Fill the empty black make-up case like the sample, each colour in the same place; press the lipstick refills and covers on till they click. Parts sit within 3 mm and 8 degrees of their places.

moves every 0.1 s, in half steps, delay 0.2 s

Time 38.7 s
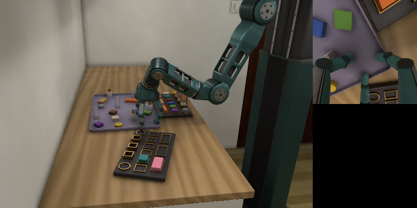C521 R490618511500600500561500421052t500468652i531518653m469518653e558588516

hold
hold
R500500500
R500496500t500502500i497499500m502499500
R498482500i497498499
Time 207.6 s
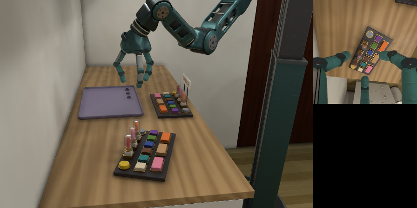C521 R482564472500600501597501477070t500457652i537522652m462522652e540538509

hold
hold
hold
hold
hold
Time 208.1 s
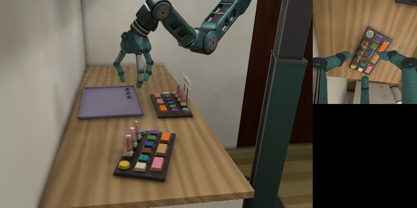C521 R482564472500600501597501477070t500457652i537522652m462522652e540538509

done
